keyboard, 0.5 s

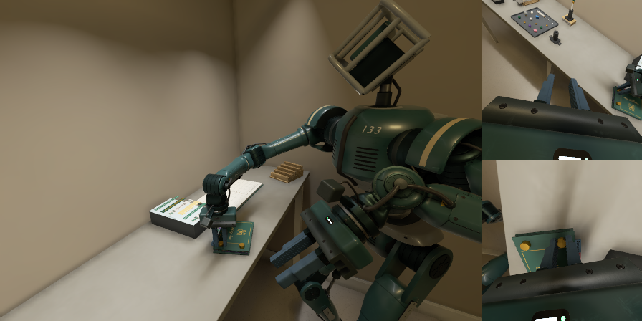R -88 478 598, 0 100 1, -100 0 3, 17. L 53 278 278, -80 60 -7, -9 -1 100, 30. Base. Camera 510, -2 31 95, 100 5 0

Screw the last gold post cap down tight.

R> r1 s1 e39 x17
